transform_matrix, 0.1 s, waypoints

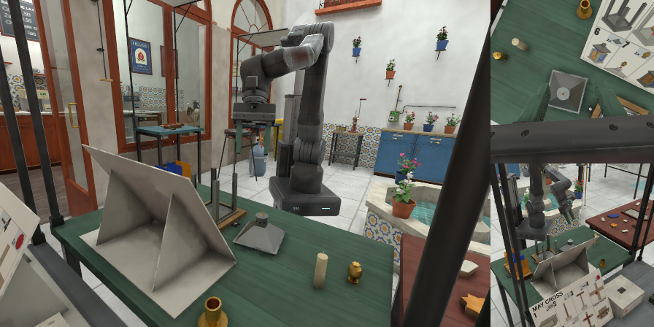R 430 -303 1075, 42 -5 -90, -15 -99 -1, 60. Camera 997 -379 1192, -96 10 -26, 9 99 4
matrix: 0.893 -0.153 0.422 0.430 -0.143 -0.988 -0.055 -0.303 0.426 -0.012 -0.905 1.075; gripper: 0.060

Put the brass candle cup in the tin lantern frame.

matrix: 0.954 0.027 0.298 0.512 0.033 -0.999 -0.014 -0.296 0.298 0.023 -0.954 1.060
